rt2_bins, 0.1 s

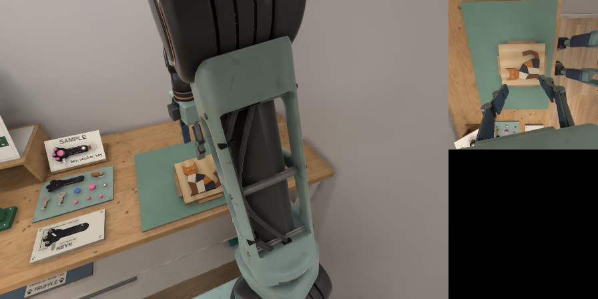R 480 21 193, 1 0 -100, -97 -24 -1, 80. Base. Camera -4 105 655, 66 -26 -71, -37 -93 0

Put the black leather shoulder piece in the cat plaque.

1 128 128 128 128 128 128 107 128 128 128
